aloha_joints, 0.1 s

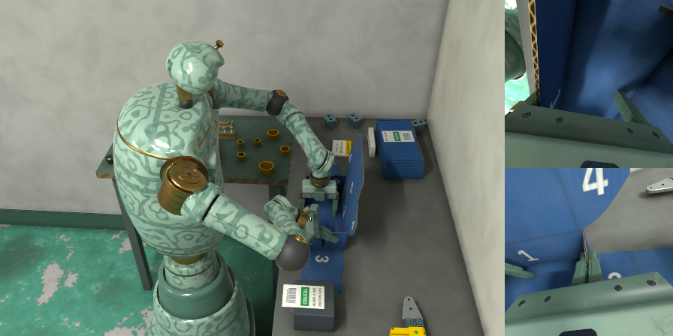R joints 71 23 -111 111 37 -111 148, 478 -83 56, 82 -7 -56, -9 -100 0, 2. L joints 73 27 -93 92 97 -84 -4, 447 79 17, -4 -14 -99, 100 -8 -3, 100. Torso joints 322. Base. Camera 260 -1200 1222, -2 79 -61, 100 -2 -5
[1.267, 0.470, -1.617, 1.604, 1.689, -1.465, -0.066, 0.91, 1.233, 0.394, -1.941, 1.935, 0.639, -1.939, 2.592, 0.02, 0.322, 0.000, 0.000, 0.000]

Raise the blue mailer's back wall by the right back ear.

[1.260, 0.449, -1.618, 1.536, 1.760, -1.484, -0.114, 0.94, 1.236, 0.388, -1.957, 1.923, 0.626, -1.901, 2.579, 0.03, 0.320, 0.000, 0.000, 0.000]
